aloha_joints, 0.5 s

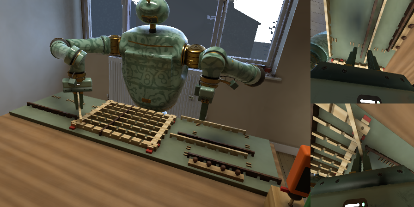R joints 104 33 -88 95 -127 111 -18, 559 -150 854, 0 0 -100, 68 -74 0, 7. L joints 87 69 -58 112 139 -135 1, 479 365 905, 0 0 -100, 100 0 0, 30. Torso joints 186. Base. Camera 1196 416 1231, -87 -30 -39, -36 93 8
[1.519, 1.206, -1.005, 1.955, 2.434, -2.351, 0.020, 0.28, 1.821, 0.581, -1.536, 1.652, -2.225, 1.943, -0.306, 0.06, 0.186, 0.000, 0.000, 0.000]

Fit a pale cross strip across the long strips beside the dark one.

[1.517, 1.206, -1.005, 1.955, 2.432, -2.350, 0.019, 0.28, 1.755, 0.443, -1.451, 1.677, -2.330, 2.042, 0.184, 0.00, 0.186, 0.000, 0.000, 0.000]
